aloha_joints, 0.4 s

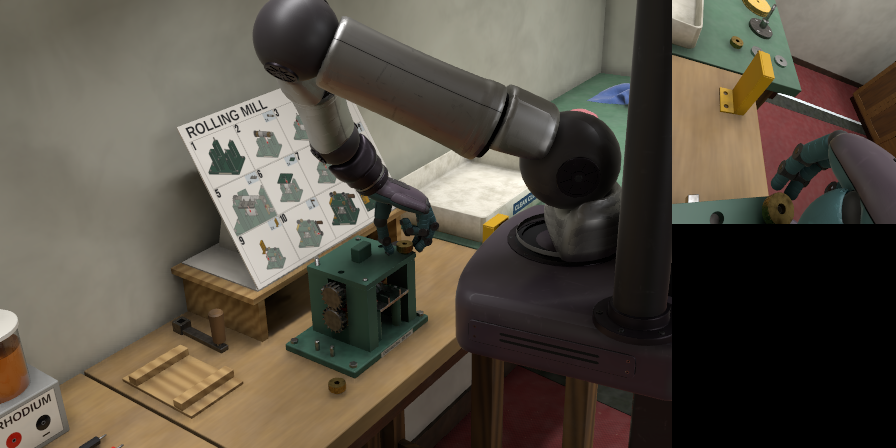R joints -26 62 -55 108 20 47 100, 386 -201 158, 0 1 -100, -68 -73 -1, 34, tips 15 22 124, 24 72 125, 7 71 126, -10 40 66, -21 39 60. Torso joints 859. Camera -195 950 798, 48 -77 -42, -86 -50 -6
[-0.459, 1.090, -0.961, 1.892, 0.357, 0.822, 1.749, 0.36, 0.015, 0.022, 0.124, 0.024, 0.072, 0.125, 0.007, 0.071, 0.126, -0.010, 0.040, 0.066, -0.021, 0.039, 0.060, 0.859]

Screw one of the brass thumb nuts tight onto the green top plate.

[-0.378, 0.856, -0.800, 2.271, 0.001, -0.122, 1.126, 0.36, 0.015, 0.022, 0.124, 0.024, 0.072, 0.125, 0.007, 0.071, 0.126, -0.010, 0.040, 0.066, -0.021, 0.039, 0.060, 0.859]
